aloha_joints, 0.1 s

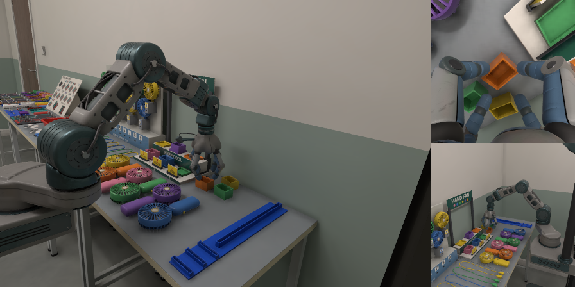R joints 57 -64 36 87 0 51 -1, 615 -83 64, 10 2 -99, 98 14 10, 64, tips 0 -42 158, 42 0 157, 0 41 157, -41 0 157. Torso joints 547. Base. Camera -7 -760 464, 67 68 -30, 73 -68 7
[1.000, -1.117, 0.623, 1.526, -0.008, 0.891, -0.022, 0.40, 0.000, -0.042, 0.158, 0.042, 0.000, 0.157, 0.000, 0.041, 0.157, -0.041, 0.000, 0.157, 0.547, 0.000, 0.000, 0.000]

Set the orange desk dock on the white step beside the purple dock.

[0.999, -1.118, 0.651, 1.537, -0.007, 0.851, -0.020, 0.40, 0.000, -0.042, 0.158, 0.042, 0.000, 0.157, 0.000, 0.042, 0.157, -0.042, 0.000, 0.157, 0.547, 0.000, 0.000, 0.000]
